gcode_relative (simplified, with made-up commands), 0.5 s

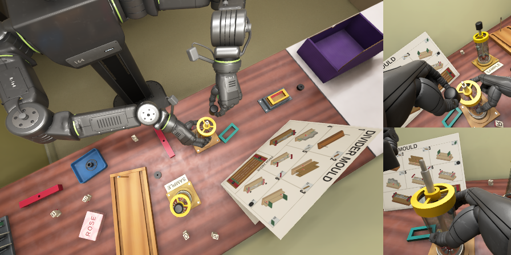R 562 240 116, 5 78 -62, 100 -4 2, 47, tips 18 10 104, 21 70 105, 7 69 105, -8 36 47, -18 35 43. L 543 278 242, -2 -26 -97, -100 3 1, 10, tips 13 -23 104, 13 -54 105, 6 -38 53, -8 -35 47, -18 -35 43. Base. Camera 687 144 696, -26 11 -96, 43 90 -2

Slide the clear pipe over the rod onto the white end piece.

T1 G91 G1 X0.1 Y-0.2 Z3.8 A0.0 B0.0 C0.0 S31.8
T1 M100 (thumb) 1.3 0.2 0.1
T1 M100 (middle) -0.2 -1.0 -1.3
T2 G91 G1 X9.8 Y-6.6 Z4.9 A0.0 B0.1 C-0.3 S0.0
